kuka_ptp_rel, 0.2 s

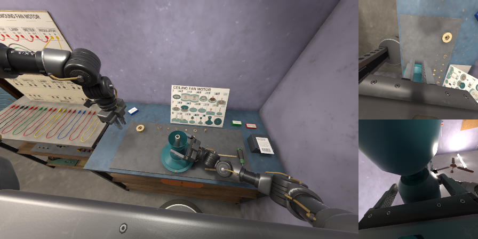R joints 29 24 -80 87 16 34 39, 444 52 215, 25 92 31, -96 26 0, 110. L joints 115 46 -119 122 -72 9 63, 449 319 322, 0 0 -100, 98 -18 0, 19. Torso joints 886. Base. Head 6 50. Camera 127 8 777, 64 6 -77, 10 -100 0

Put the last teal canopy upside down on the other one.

R: PTP_REL {A1 -0.66, A2 2.91, A3 0.33, A4 2.31, A5 0.06, A6 0.68, A7 0.15}
L: PTP_REL {A1 0.03, A2 -0.09, A3 0.04, A4 0.12, A5 -0.02, A6 0.00, A7 0.20}
